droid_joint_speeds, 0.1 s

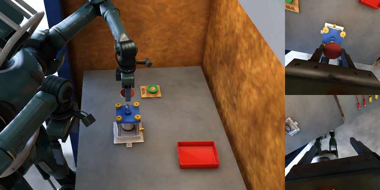R joints 132 53 -96 126 -53 98 -106, 299 -186 366, 0 0 -100, 0 -100 0, 110. L joints 123 52 -118 119 -73 80 -105, 389 215 235, 0 0 -100, 26 -97 0, 55. Torso joints 451. Base. Camera 610 -768 1105, -12 74 -66, 98 17 2

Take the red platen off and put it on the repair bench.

[-0.01, 0.00, 0.00, -0.01, 0.00, 0.00, 0.00, 0.00, -0.01, -0.05, 0.02, -0.01, 0.01, -0.01, 0.04, 0.59, 0.000, 0.000, 0.000, 0.00]
